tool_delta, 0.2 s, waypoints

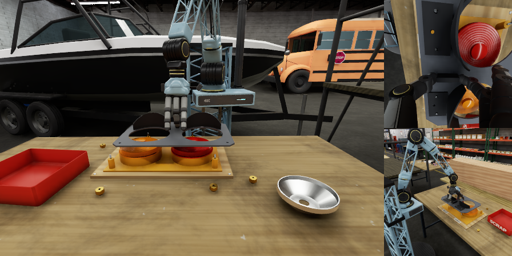R -62 220 774, -1 100 -6, -2 -6 -100, 45, tips 0 -36 175, 30 106 172, 0 33 178, -30 102 174. Base. Camera 341, 0 31 95, 100 1 0

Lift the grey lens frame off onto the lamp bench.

R548499497499500500485t500532488i500500500m500453478r500500500 B500500500
